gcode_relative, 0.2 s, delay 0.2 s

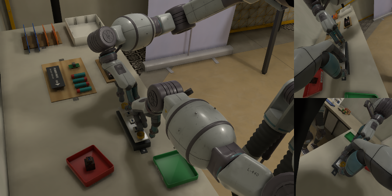R 547 -226 71, 1 0 -100, -38 93 0, 33, tips 21 31 154, 34 84 154, 9 84 154. L 508 -58 68, -4 -1 -100, -43 90 1, 34, tips 21 -31 154, 34 -84 155, 16 -87 155. Camera 737 778 858, -21 -77 -60, -97 26 1

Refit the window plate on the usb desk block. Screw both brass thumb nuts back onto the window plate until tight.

T1 G91 G1 X1.6 Y1.7 Z-0.9 A0.2 B0.4 C15.9 S18.9
T1 M100 (thumb) 0.1 3.0 0.0
T1 M100 (index) 0.4 -1.1 0.0
T1 M100 (middle) 0.0 -2.7 0.3
T2 G91 G1 X0.8 Y1.8 Z-1.2 A0.1 B-0.3 C15.6 S19.6
T2 M100 (thumb) 0.1 0.1 -0.5
T2 M100 (index) 0.0 3.0 0.0
T2 M100 (middle) 0.4 2.7 0.3
